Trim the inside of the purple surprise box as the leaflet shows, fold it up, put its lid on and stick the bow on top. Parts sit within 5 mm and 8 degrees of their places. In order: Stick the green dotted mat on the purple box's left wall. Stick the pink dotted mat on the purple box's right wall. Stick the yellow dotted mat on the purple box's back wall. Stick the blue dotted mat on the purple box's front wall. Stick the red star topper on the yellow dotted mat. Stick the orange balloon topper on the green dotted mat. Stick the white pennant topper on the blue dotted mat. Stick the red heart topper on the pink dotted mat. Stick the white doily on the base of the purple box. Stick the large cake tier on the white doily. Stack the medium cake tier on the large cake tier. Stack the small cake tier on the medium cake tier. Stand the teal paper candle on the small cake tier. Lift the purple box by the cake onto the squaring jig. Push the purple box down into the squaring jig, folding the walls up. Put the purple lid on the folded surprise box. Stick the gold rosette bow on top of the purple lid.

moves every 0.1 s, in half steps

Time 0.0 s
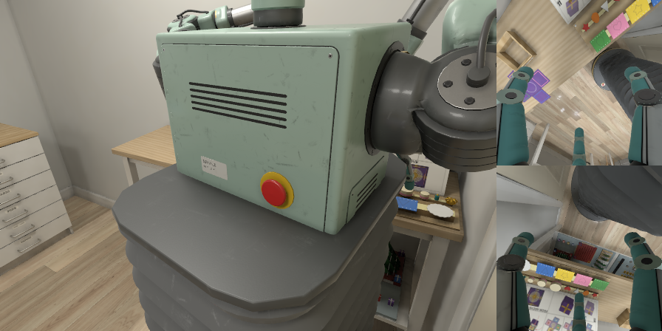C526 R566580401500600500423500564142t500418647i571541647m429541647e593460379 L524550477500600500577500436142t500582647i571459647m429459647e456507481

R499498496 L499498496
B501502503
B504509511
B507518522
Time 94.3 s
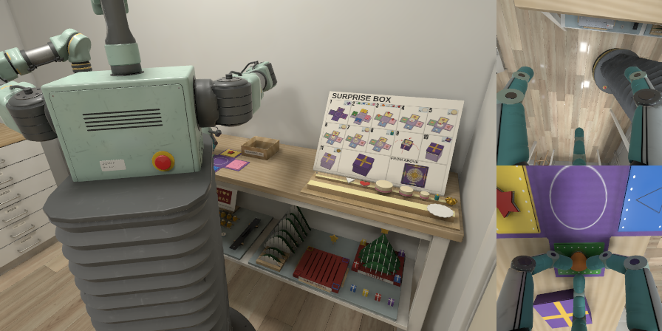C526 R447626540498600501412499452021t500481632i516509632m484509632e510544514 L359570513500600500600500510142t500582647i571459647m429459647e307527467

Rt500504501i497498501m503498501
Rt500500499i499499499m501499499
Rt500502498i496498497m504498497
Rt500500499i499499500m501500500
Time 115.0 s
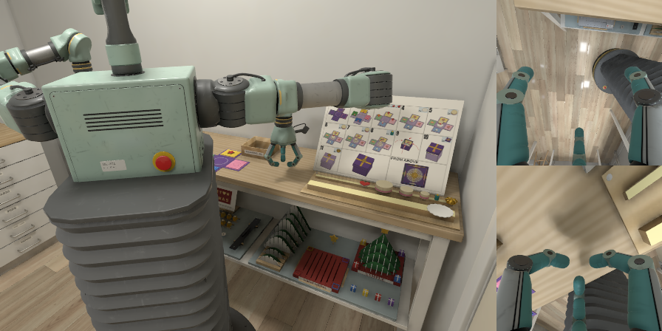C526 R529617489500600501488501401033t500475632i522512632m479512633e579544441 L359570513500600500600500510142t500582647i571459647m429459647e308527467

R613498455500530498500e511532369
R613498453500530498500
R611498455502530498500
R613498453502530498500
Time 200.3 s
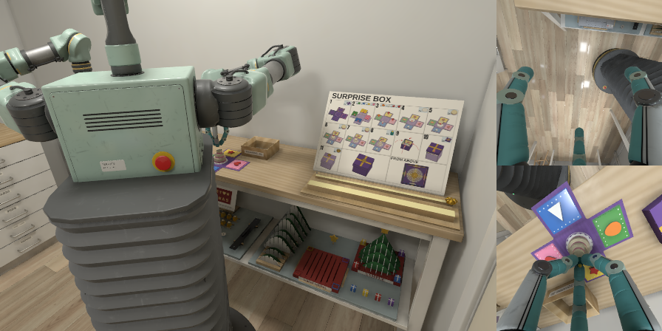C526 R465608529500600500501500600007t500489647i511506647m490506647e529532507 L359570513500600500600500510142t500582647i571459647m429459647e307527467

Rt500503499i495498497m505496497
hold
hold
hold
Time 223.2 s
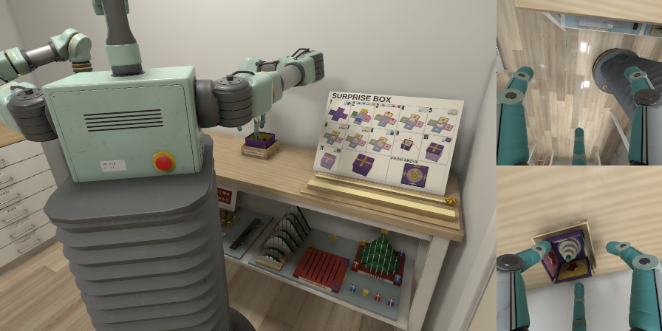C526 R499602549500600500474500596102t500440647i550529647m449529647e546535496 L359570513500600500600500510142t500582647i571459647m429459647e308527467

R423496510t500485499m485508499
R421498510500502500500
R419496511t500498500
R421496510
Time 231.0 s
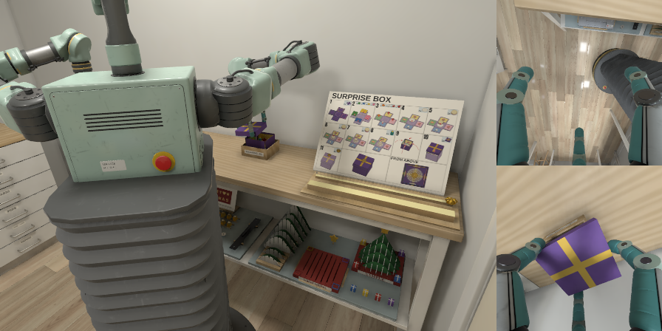C526 R501600547515599505497496600105t500435647i550527647m447529647e544529497 L359570513500600500600500510142t500582647i571459647m429459647e307527467

R541510491t499511501i496493500
R519506493500502498500
hold
hold
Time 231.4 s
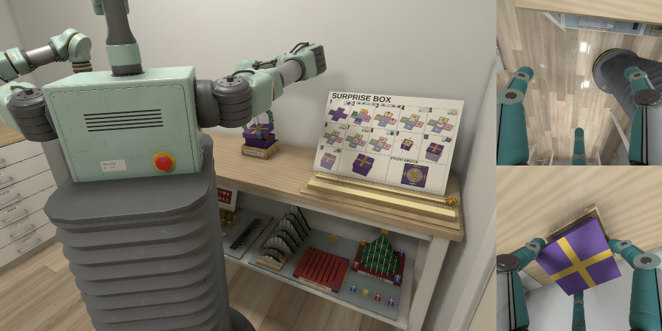C526 R506602546516599505499496600105t500435647i550526647m448529647e547530495 L359570513500600500600500510142t500582647i571459647m429459647e307527467

hold
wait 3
R498498498
hold
R498498498
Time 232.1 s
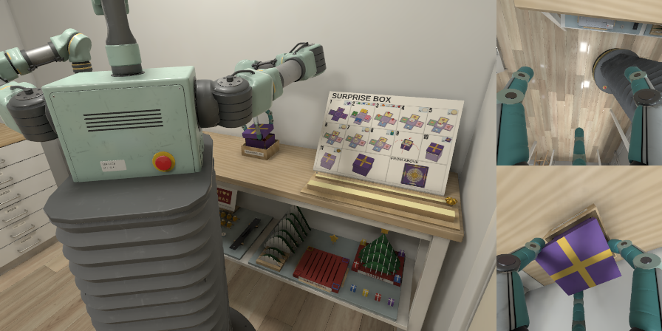C526 R506602546517599505499496600105t500435647i550526647m448529647e547530495 L359570513500600500600500510142t500582647i571459647m429459647e308527467

hold
R500496498
hold
R500496500t499512501i497493500m509489500
R497498504502498500500
R497504506t499511501
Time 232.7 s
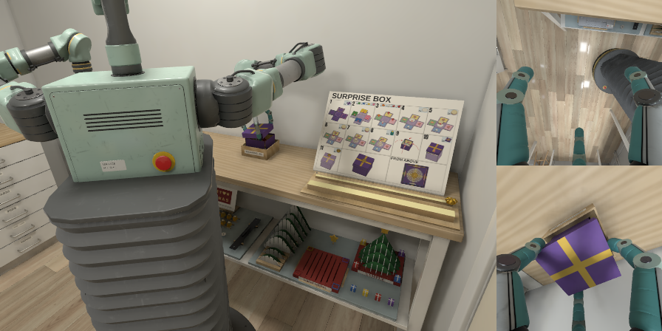C526 R506602546517598505498495600105t500435647i551524647m447529647e546530495 L359570513500600500600500510142t500582647i571459647m429459647e307527467

R497510504t499512501i495495500
R500512502500498500500
R506510501
R514506502t499512501i494497500
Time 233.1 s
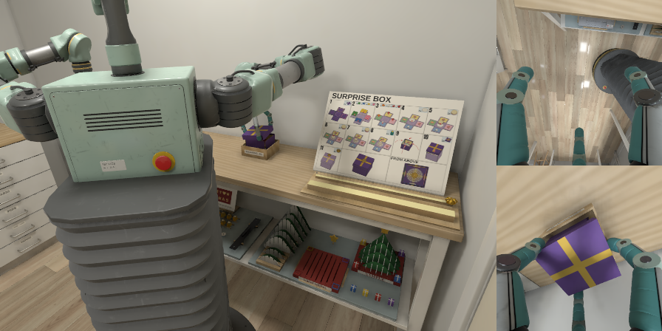C526 R506605547517598505497495600105t500435647i551523647m447529647e546532496 L359570513500600500600500510142t500582647i571459647m429459647e307527467

R518502502
R518498502
R516498502
R512498500
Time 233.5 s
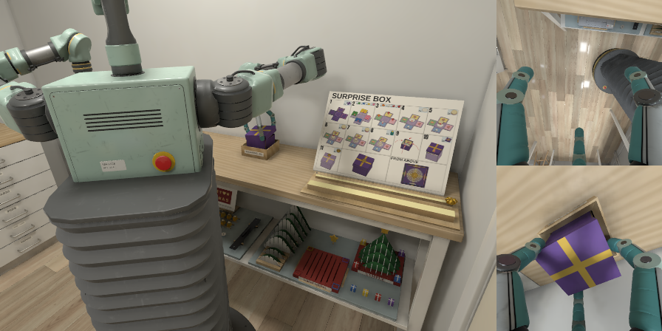C526 R509605548516599505497495600105t500435647i551524647m447529647e547532495 L359570513500600500600500510142t500582647i571459647m429459647e307527467

hold
Rt499511501i494497500m510489500
R504500499500500500500
R504500499500500502500t499512501
R504500499
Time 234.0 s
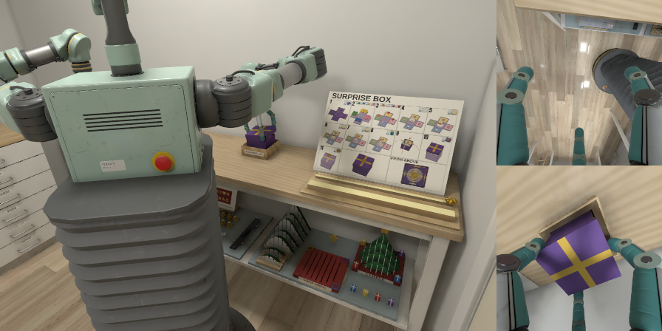C526 R509605548515599505497495600105t500435647i551524647m448529647e548533494 L359570513500600500600500510142t500582647i571459647m429459647e307527467

R504500499500500502500
R504500499498500502500t499511501i494498500m510488500
hold
R504500498
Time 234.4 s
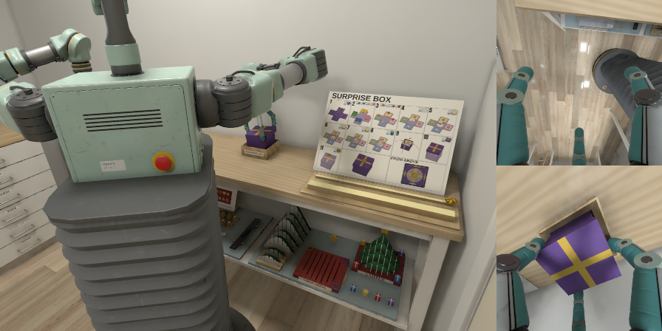C526 R509605548513599504497496600105t500435647i552524647m448528647e548533494 L359570513500600500600500510142t500582647i571459647m429459647e307527467

R504500498500500502500
R504502498
R504502499500500502500
R504500499500500502500
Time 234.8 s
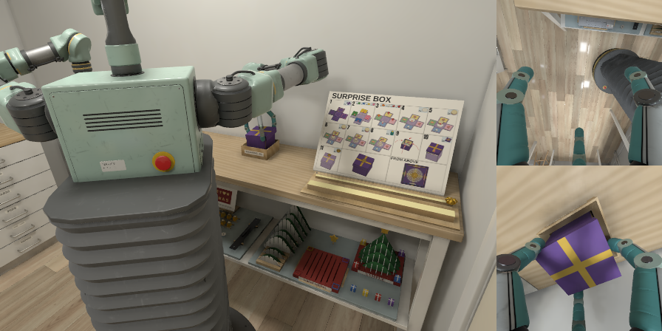C526 R509606548512599504497496600105t500435647i551524647m448528647e549534494 L359570513500600500600500510142t500582647i571459647m429459647e308527467

hold
R504500498500500502500
Rt499511501i493499501
R506500497498502502500
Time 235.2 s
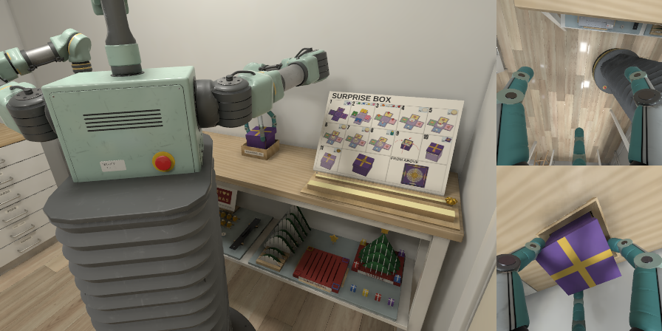C526 R510606548510599504497496600105t500435647i551524647m448528647e549534493 L359570513500600500600500510142t500582647i571459647m429459647e308527467

R504500499
R504502499498500502500t499512501i493498500
hold
R504500498500500502500
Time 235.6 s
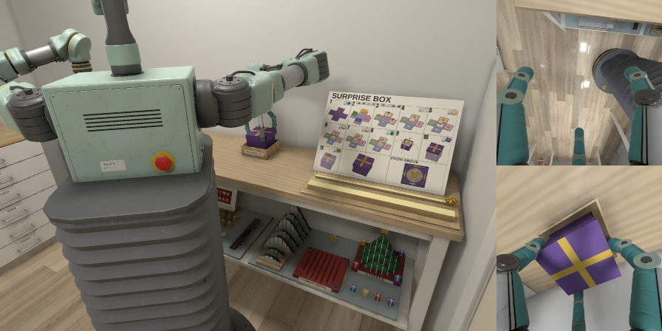C526 R510606548508600503497498600105t500435647i551525647m448529647e550535493 L359570513500600500600500510142t500582647i571459647m429459647e308527467

R504500498t499511500
R504500498500500502500
R504500499500500502500
R504500499
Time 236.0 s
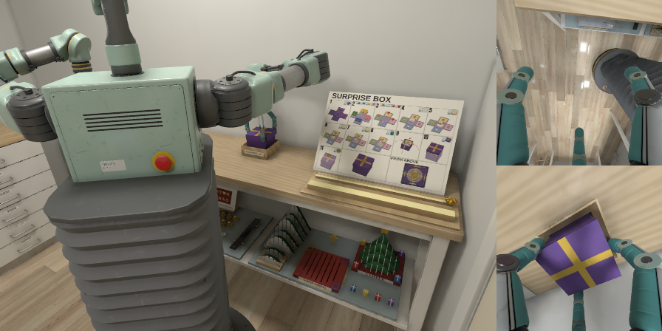C526 R510607548507600503497498600105t500435647i551525647m448529647e550535493 L359570513500600500600500510142t500582647i571459647m429459647e307527467

R504500498498500502500
R504500498
R504500499500500502500t499512501
R504500499500502502500
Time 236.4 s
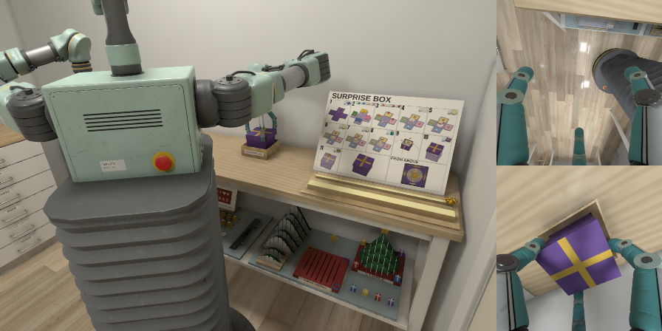C526 R510607548505600502497498600105t500435647i551525647m448529647e550536492 L359570513500600500600500510142t500582647i571459647m429459647e307527467

R504500498t499511501
R504500498498500502500
Rt499512501i493499500
R504500499500500502500
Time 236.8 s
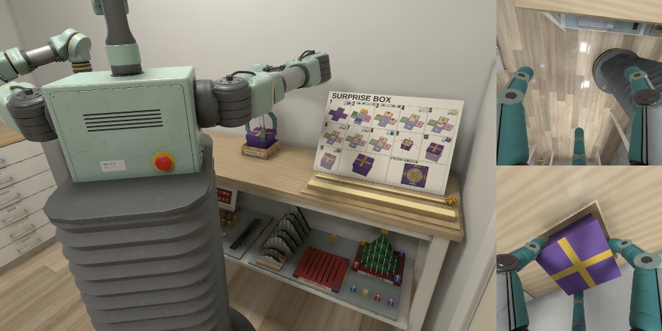C526 R510607548503600501497499600105t500435647i551525647m448529647e551536492 L359570513500600500600500510142t500582647i571459647m429459647e307527467

R504500498500502502500
R504500498t499511501
R504500498498500502500
R504500499t499512501
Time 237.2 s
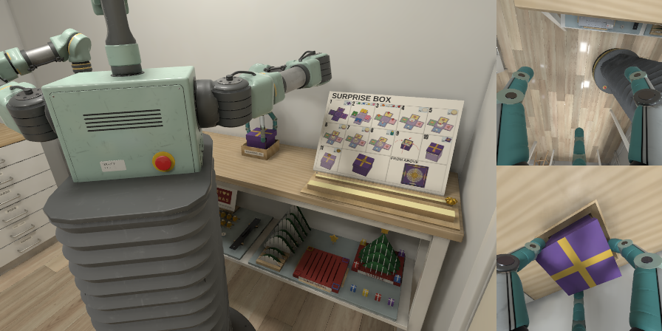C526 R510608548502600501497499600105t500435647i551525647m448529647e551536492 L359570513500600500600500510142t500582647i571459647m429459647e308527467

R504500499500500502500
R504500498500502502500t499510501
hold
Rt499512501
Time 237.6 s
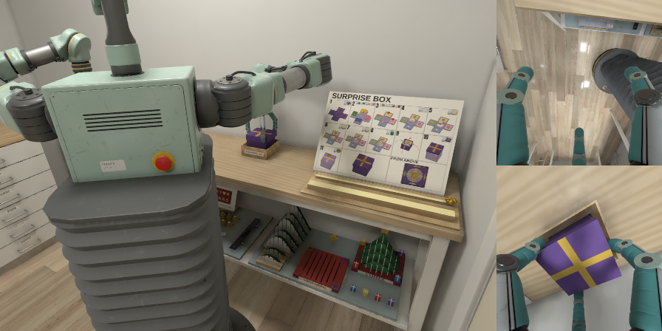C526 R510608548500600501498499600105t500435647i551525647m448529647e552537492 L359570513500600500600500510142t500582647i571459647m429459647e307527467

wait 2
R500500498
R498502496
R495506495
R493508495
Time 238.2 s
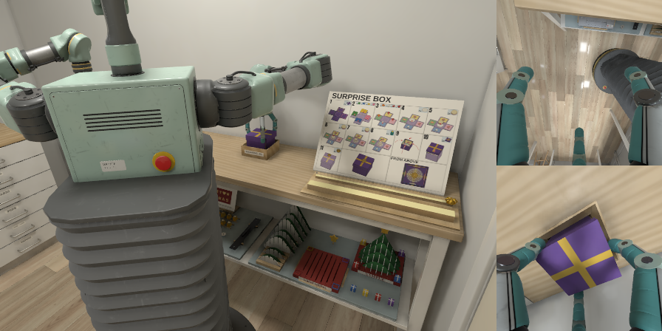C526 R510609548500600501498499600105t500435647i551526647m447529647e551537492 L359570513500600500600500510142t500582647i571459647m429459647e308527467

R496510497
R498512498
R498512498
R498510498
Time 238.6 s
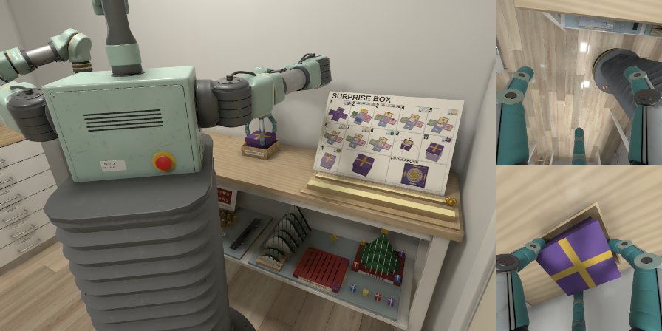C526 R509611548500600501498499600105t500436647i550526647m447529647e551538492 L359570513500600500600500510142t500582647i571459647m429459647e308527467

hold
hold
Rt499512501m512488500
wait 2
Rt499510501i496498501m511490500
Rt499503502i503502502m504495502
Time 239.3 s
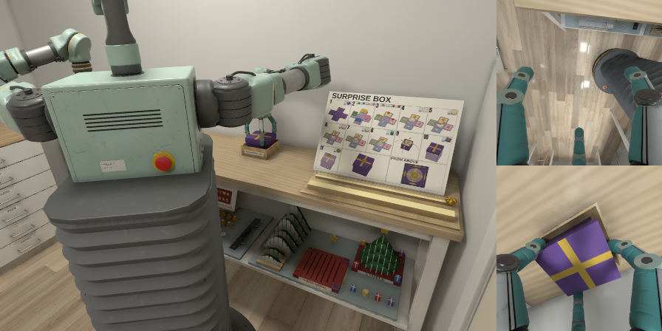C526 R509611548500600501498499600105t500435647i550526647m446529647e551539492 L359570512500600500600500510142t500582647i571459647m429459647e308527467

Rt499493502i512509502m493504502
Rt500486501i515511501m489508501
Rt500487499i516511498m485511498
Ri511507498
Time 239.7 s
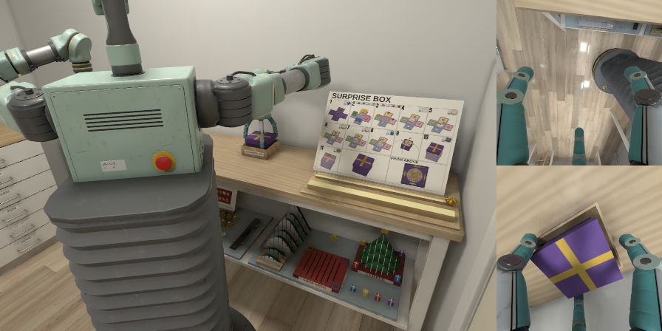C526 R509612548500600500498500600135t500422648i565537648m435536648e551539492 L359571513500600500600500510142t500582647i571459647m429459647e308527467

Rt500495498
Rt500496499
hold
R502492498t500501500
